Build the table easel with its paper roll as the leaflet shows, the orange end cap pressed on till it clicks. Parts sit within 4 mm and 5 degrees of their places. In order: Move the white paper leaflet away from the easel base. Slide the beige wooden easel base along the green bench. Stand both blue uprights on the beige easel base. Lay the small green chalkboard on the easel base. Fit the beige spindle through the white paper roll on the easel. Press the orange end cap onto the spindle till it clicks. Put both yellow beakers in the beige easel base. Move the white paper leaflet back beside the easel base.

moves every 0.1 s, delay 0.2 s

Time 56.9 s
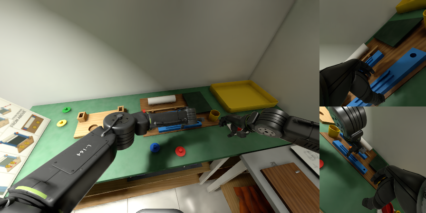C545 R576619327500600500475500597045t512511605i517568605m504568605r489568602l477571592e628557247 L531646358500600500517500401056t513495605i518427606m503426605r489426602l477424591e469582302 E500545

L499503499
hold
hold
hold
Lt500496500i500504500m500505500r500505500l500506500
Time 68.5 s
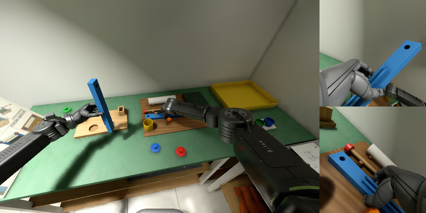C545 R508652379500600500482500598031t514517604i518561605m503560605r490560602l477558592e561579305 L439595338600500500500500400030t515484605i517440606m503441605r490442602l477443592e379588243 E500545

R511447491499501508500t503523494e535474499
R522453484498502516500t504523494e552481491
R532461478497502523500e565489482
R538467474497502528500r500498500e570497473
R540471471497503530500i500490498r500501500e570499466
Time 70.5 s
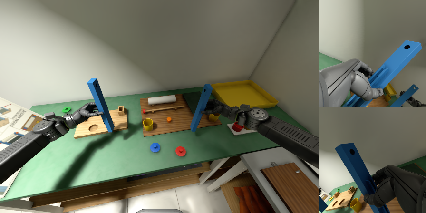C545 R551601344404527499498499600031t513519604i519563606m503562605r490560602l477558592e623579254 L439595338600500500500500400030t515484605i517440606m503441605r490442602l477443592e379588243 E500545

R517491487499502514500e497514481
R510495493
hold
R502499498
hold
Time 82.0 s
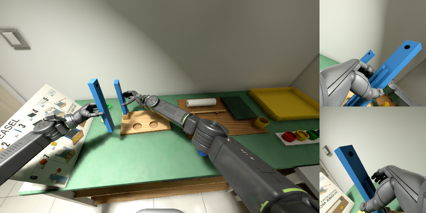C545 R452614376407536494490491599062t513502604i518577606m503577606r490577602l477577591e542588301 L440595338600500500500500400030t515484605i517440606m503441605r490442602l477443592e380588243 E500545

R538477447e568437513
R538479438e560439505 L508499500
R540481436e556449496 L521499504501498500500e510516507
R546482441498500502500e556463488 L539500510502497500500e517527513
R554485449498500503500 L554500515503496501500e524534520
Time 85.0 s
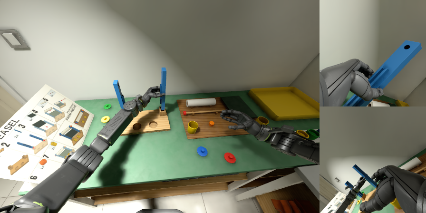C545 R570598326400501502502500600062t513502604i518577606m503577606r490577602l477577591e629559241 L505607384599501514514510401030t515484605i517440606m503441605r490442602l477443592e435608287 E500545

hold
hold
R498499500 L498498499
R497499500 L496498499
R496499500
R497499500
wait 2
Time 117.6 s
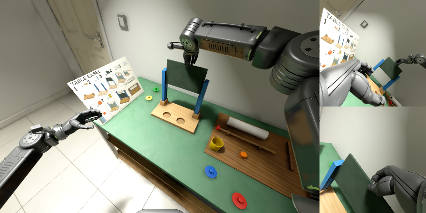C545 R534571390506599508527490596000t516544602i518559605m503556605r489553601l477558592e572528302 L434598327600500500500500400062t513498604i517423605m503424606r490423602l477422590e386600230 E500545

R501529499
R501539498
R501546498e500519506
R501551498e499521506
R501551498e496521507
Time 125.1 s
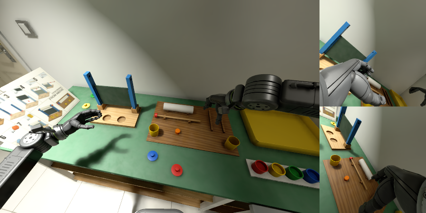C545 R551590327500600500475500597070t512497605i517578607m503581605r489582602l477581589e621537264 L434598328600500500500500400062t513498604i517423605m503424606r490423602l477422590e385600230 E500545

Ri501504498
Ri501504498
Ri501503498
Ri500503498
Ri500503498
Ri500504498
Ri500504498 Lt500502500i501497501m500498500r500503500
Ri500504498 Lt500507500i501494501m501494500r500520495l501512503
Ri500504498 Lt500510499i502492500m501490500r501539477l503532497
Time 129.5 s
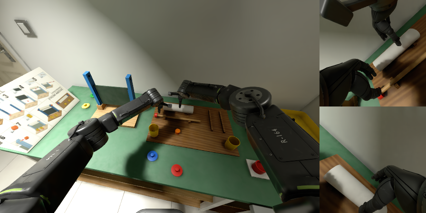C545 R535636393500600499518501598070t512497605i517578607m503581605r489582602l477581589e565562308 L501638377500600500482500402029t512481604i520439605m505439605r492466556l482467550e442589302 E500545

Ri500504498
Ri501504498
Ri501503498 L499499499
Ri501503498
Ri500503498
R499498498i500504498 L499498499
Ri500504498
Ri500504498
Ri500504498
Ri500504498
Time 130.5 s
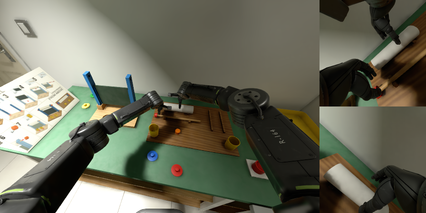C545 R535637393500600500518500598070t512497605i518579607m503581605r489582602l477581589e564564308 L501640377500600500482500402029t512481604i520439605m505439605r492466556l482467550e442590301 E500545

Ri500503498
R500500498i500503498 L500500499
R500510498501500500500i500503498 L499510499
R499522498i500504498 L499523498500501500500
R499531498i500504498 L499531498e510507496
R498533498i500504498 L499533498
R499524498i501504498 L499524499
Ri501503498 L499514498
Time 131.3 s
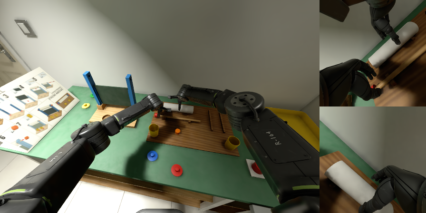C545 R534642393500600500518500598070t512497605i517579607m503581605r489582602l477581589e562568307 L501645377500600500481500402029t512481604i520439605m505439605r492466556l482467550e444592300 E500545

R500504498i501503498 L500505498
R500501497i500503498
Ri500504498
Ri500504498
Rt500504500i500505498m500496500r500496500l500496502 Lt500495500i500504500m500505500
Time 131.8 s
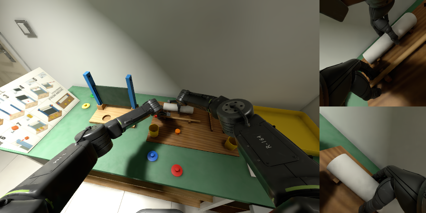C545 R534649393500600500518500598070t512497605i518578607m503581605r489582602l477581589e559573307 L501652377500600500481500402029t512481604i520439605m505439605r492466556l482467550e446594299 E500545

Rt500505500i500504498m500495500l500495502
Ri500504498m500495500r500496500 Lt500495500i500504500m500505500
Rt500504500i500503498m500495500r500495500l500495501 Lt500496500i500504500m500505500
Rt500504500i500503498m500495500l500495500 Lt500496500i500504500m500505500
Rt500504500i500506498m500495500r500495500l500496500 Lt500496500i500504500m500505500
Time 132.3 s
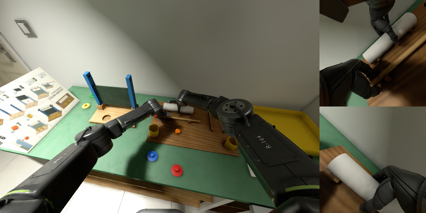C545 R534649392500600500518500598064t513501605i517579607m503577605r489578602l477576591e559573307 L501652377500600500481500402021t512477604i520443605m505444605r492466556l482467550e446594299 E500545

Rt500504500i500508498m500495500r500495500l499499499 Lt500496500i500504500m500506500
Rt500504500m500495500r500495500l499502499 Lt500496500i500504500m500506500
Rt500504500m500495500r500495500l499503498 Lt500496500i500504500m500506500
Rt500504500m500495500r500495500l499503498 Lt500495500i500504500m500506499
Rt500506500i500498501m500499500r500503500l499507498 Lt500495500i500505500m500500499
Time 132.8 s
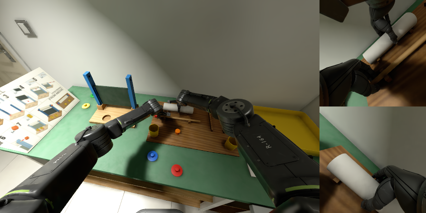C545 R534649392500600500518500598058t513507605i517585606m503570605r489571602l478568593e559573307 L501652377500600500481500402009t512472605i520449605m505452606r492466556l482467550e446593299 E500545

Rt501516499i500492502m500497499 Lt500499500i500505500
Rt501524496i500488502m500494498 Lt500501500i500505500
Ri500489502m500492498 Lt500496499i500501500m500501500
Rt502523496i500491501m500489498r500497500l499501499 Lt501486495i499504498m499506498r500500498l501500499
Ri500494500m501487498l499500499 Lt503477491i498508496m499510496l501500498
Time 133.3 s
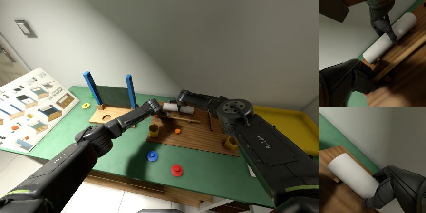C545 R534649392500600500518500598051t513511605i517580607m503570605r489572602l478571593e559573307 L501652377500600500481500402003t512469605i520454606m505454605r492466556l482467550e446594299 E500545

Rt501521496m501485498l499500499 Lt503477489i497511494m499510494r500500497
Rt501522495r500496500l499501499 Lt502481491i497511495l501500498
Ri500499500l499505499 Lr500500498l501500498
Rt501523495 Lt502482491i498509496m500507496r500500498
Lr500500498l500500498
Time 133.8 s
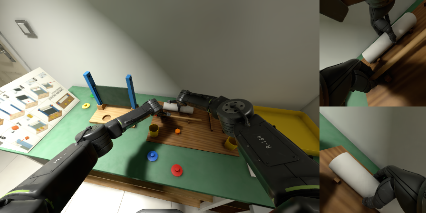C545 R534649392500600500518500598046t513512605i517571607m503570606r489571602l477569593e559573307 L501652377500600500481500402000t513461603i519456604m505459603r492466553l483467548e446593299 E500545

Lr500500498l500500498
Lt503483491m498506497r500500498
hold
hold
hold
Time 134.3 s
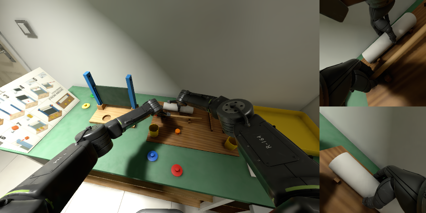C545 R534649392500600500518500598046t513512604i517572607m503570606r489571602l476574592e559573307 L501652377500600500481500402000t514461603i520456605m506459603r492466550l483467545e446594299 E500545

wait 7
Rt502522495m500486497
Rm500489498
Rt501522495 Lr500499500
hold
Rt500522495
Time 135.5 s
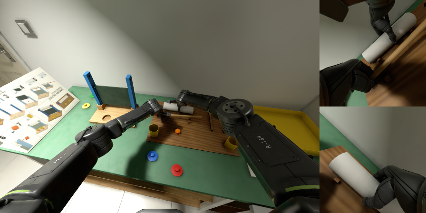C545 R534649392500600500518500598046t513512604i517572607m503570606r489571602l476574592e559573307 L501652377500600500481500402000t514460602i520455605m505460603r492466550l483467545e446594299 E500545

Rt499522495
hold
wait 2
R500486499 L498485498
R501472499e509479504 L496470494
R503458498 L487459484
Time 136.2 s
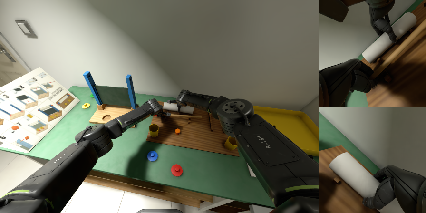C545 R534649392500600500518500598046t512512604i517572607m503570606r489571603l476574592e559573307 L501652377500600500481500402000t514460602i520455605m505460603r492465550l483467545e446594299 E500545

R508450495 L478457470
R519447491 L468459459
R529447488 L460463453e438495485
R540449486 L453463458e439490483
R546452484 L449463469e444484484
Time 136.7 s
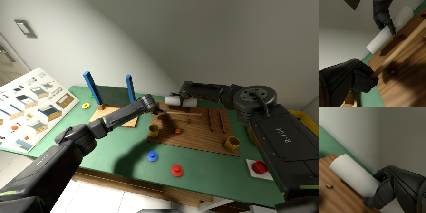C546 R538633391500600501519499598046t513513604i517573607m503571606r489572603l476574592e568561307 L494637368500600501481501402000t514460602i520455605m505460603r492465550l483467545e432592298 E500545

R549453484e546468480 L447462492
R549453483e543470478 L447462512
R548453482e541474476 L446462524501499501500
R546453479e540476473 L444462525503498501500
R536454470500499500500e539477470 L442463510506497502500
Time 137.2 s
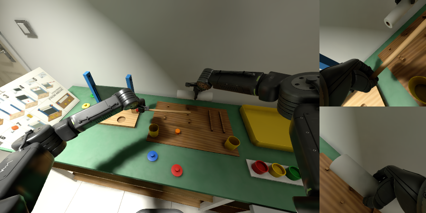C545 R554616386500600501519499598046t513513604i517573607m503571606r489572603l476574592e587547301 L476624362500600500481500402000t514460602i520455605m505460603r492465550l483467545e411586293 E500545

R524455460500497500500e538477466 L442464492509496502500
R504461451500495500500e533480467 L443467473512494503500
R487469445499494500500e526483471 L445470460514493503500
R474476442499494500500 L447472453514493503500
R468481442499494500500 L448474451514493503500
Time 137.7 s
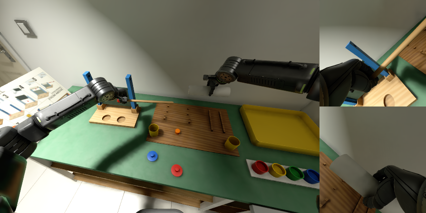C545 R566597372500600501516499599046t513513604i517573607m503571606r489572603l476575592e603537288 L451609363497599511486510402000t514460602i520455605m505460603r492465550l483467545e396578285 E500545

R465482442499493500500 L449474450514493503500
R465483442499493500500 L450474450514493503500
R466484444499493500500e505489489 L452475451513494503500
R468485447499494500500e502488492 L454476453512494503500
R473487455499495500500e500489494 L460479460511495503500
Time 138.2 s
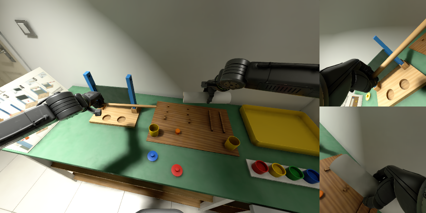C545 R553590350500600501507499600046t513513604i517573607m503571606r489572603l476575592e610533279 L430598346491595530495530405000t514460602i520455605m505460603r492465550l483467545e378570262 E500545

R478490464499496500500e499491497 L468484468509496502500
R486493477 L481490479
R493496488
R498498495
L499499498
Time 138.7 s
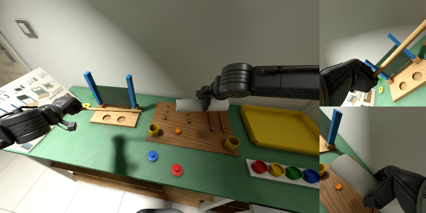C545 R544586336500600500501500600046t513513604i517573607m503571606r489572603l476575592e611529277 L416591333487590542499542409000t514460602i520455605m505460603r492465550l483467545e371554239 E500545

Lm500506497
hold
hold
Li497511496
hold
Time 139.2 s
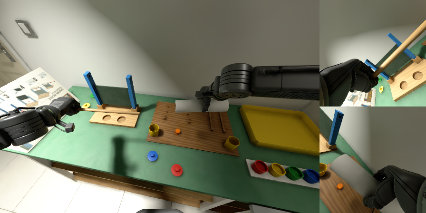C545 R544586335500600500501500600046t513513604i517573607m503571606r489572603l476575592e611529277 L416591333486590542499542409000t515460602i520455605m506460603r492465550l483467545e371552237 E500545

Li497511495
hold
Lm498505497
hold
Li499511496
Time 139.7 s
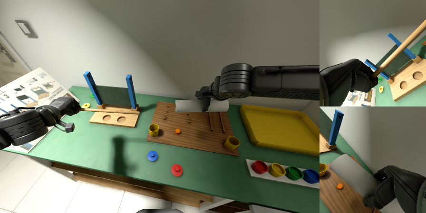C545 R544586335500600500501500600046t513513604i517573607m503571606r489572603l476575592e611529277 L416591333486590542499542409000t515460602i519454605m506460603r492465550l483467545e371552237 E500545

Li499510496 B500501500
B500503499
Li497509496 B500505499
B500506498
B500507498
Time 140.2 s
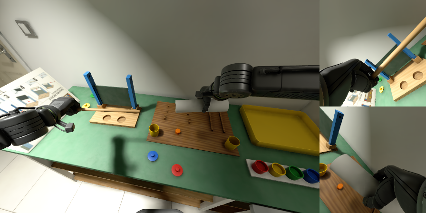C545 R544586335500600500501500600046t513513604i517573607m503571606r489572603l476575592e610529277 L416591333486590542499542409000t514459602i521455605m504460602r492465550l483467545e371552237 E500545

B501509498
Li498509496 B501510498
Lr500501500 B500510498
B500510498
Lm500504497 B501510497
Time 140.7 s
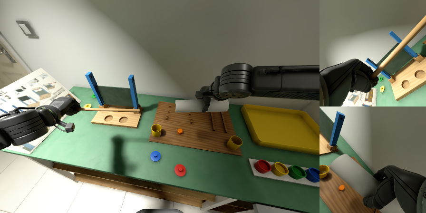C545 R544586335500600500501500600046t513513604i517573607m503571606r489572603l476575592e610529277 L416591333486590542499542409000t514459602i520455605m504460602r492465550l483467545e371552237 E500545

B501510497
Li497508497m500504498 B500510498
B500510498
B500509498
Li498509496 B500507498
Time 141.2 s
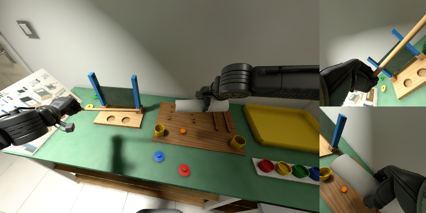C545 R544586335500600500501500600046t513513604i517573607m503571606r489572603l476575592e611529277 L416591333486590542499542409000t514459602i520454605m505460602r492466550l483467545e371552237 E500545

B500506498
Li499510496 B501505499
B501504499
hold
Lr499500499
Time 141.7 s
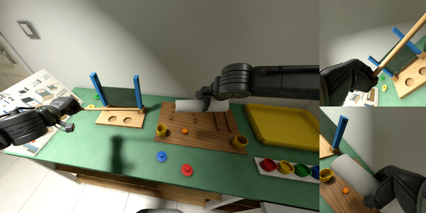C545 R544586335500600500501500600046t513513604i517573607m503571606r489572603l476575592e611529277 L416591333486590542499542409000t514459602i520454605m505460602r492466550l483467545e371552237 E500545

B500501500
B500503499
Li497508496 B500505499
B500506499
B500508498
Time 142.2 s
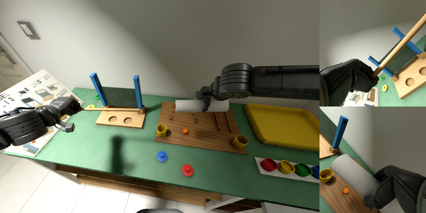C545 R544586335500600500501500600046t513513604i517573607m503571606r489572603l476575592e610529277 L416591333486590542499542409000t514459602i521455605m505460602r491466549l482467545e371552237 E500545

B500509498
Li498509497 B500509498
B500510498
B501510497
B501510497
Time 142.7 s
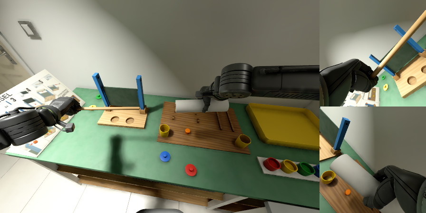C545 R544586335500600500501500600046t513513604i517573607m503571606r489572603l476575592e611529277 L416591333486590542499542409000t514458601i520454605m505460602r491466549l482467545e371552237 E500545

B501510498
Lr500499500 B500510498
B500509498
B500508498
B500507498
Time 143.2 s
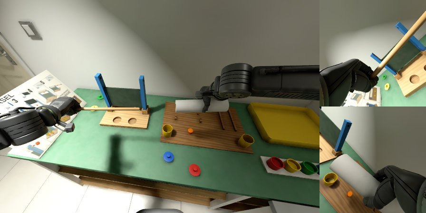C545 R544586335500600500501500600046t513513604i517573607m503571606r489572603l476575592e611529277 L416591333486590542499542409000t514458601i520454605m505460602r491466549l482467545e371552237 E500545

B500506498
B500504499
Lm499504498 B500503500
hold
hold
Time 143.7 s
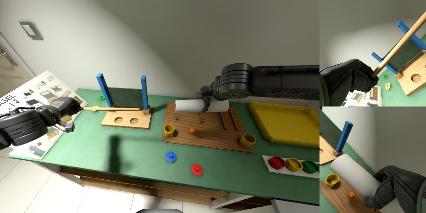C545 R544586335500600500501500600046t513513604i517573607m503571606r489572603l476575592e611529277 L416591333486590542499542409000t514458601i520454605m505460602r492465549l482467545e371552237 E500545

Li498508496 B501502499
B501504499
Li498508497 B500506498
B500507498
B500508498
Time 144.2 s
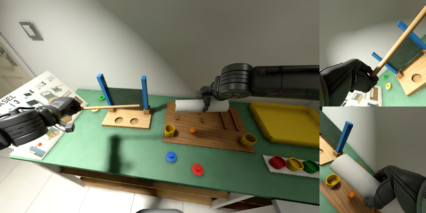C545 R544586335500600500501500600046t513513604i517573607m503571606r489572603l476575592e610529277 L416591333486590542499542409000t514458601i520454605m504460602r492465549l482467545e371552237 E500545

B500509498
B500510498
B501510498
B501510497
B501510497
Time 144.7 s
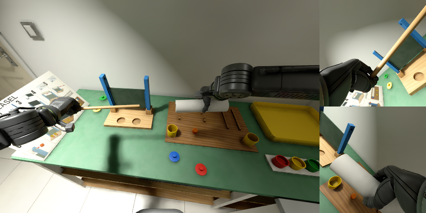C545 R544586335500600500501500600046t513513604i517573607m503571606r489572603l476575592e611529277 L416591333486590542499542409000t514458601i520454605m504461602r492465549l482467545e371552237 E500545

B500510498
B500510498
B500509498
B500508498
B500506498
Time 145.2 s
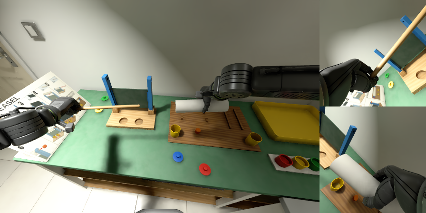C545 R544586335500600500501500600046t513513604i517573607m503571606r489572603l476575592e611529277 L416591333486590542499542409000t514458601i520454605m504461602r492465549l482467545e371552237 E500545

B500505499
hold
B500502500
Lm501503498
B501501499
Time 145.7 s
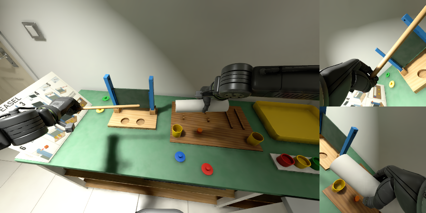C545 R544586335500600500501500600046t513513604i517573607m503571606r489572603l476575592e611529277 L416591333487590542499542409000t514458601i520454605m504461602r492465549l482467545e371552237 E500545

Li498509496 B501502499
B500504499
B500506499
B500507498
B500508498
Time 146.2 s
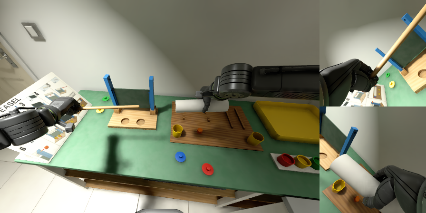C545 R544586335500600500501500600046t513513604i517573607m503571606r489572603l476575592e611529277 L416591333486590542499542409000t515458601i520454605m506460602r492465549l482467545e371552237 E500545

Lm499504498 B500509498
B501509498
Li498510496 B501510498
Lt502486493 B500510498
B500511497
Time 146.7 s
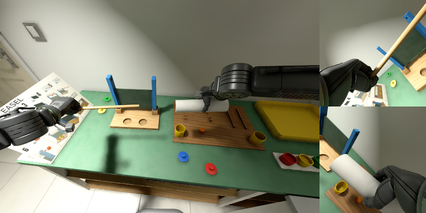C545 R544586335500600500501500600046t513513604i517573607m503571606r489572603l476575592e611529277 L416591333486590542499542409000t514457601i520454605m505460602r492465549l482467545e371552237 E500545

B500511497
B501511497
B501510498
B500509498
B500509498
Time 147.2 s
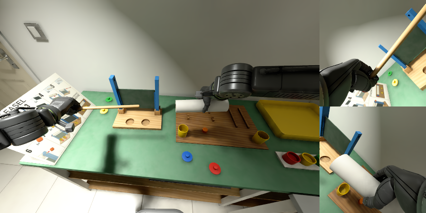C545 R544586335500600500501500600046t513513604i517573607m503571606r489572603l476575592e611529277 L416591333486590542499542409000t515457601i521454605m505460602r492465549l482467545e371552237 E500545

Lr501500500 B500508498
B500507498
B500506498
B501505499
B501503499
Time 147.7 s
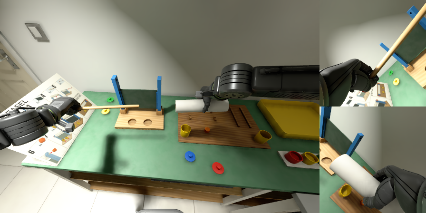C545 R544586335500600500501500600046t513513604i517573607m503571606r489572603l476575592e611529277 L416591333486590542499542409000t514457601i521454605m505460602r492465550l483467545e371552237 E500545

B500502500
hold
Lm499505497 B500501500
B500502499
B500503499
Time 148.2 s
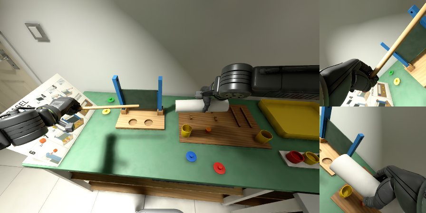C545 R544586335500600500501500600046t513513604i517573607m503571606r489572603l476575592e611529277 L416591333486590542499542409000t514457601i521454605m505460602r493465550l483467545e371552237 E500545

Lm501504498 B500505499
B500506499
Lt503487493 B500507498
Lt503487493 B501508498
B501509498
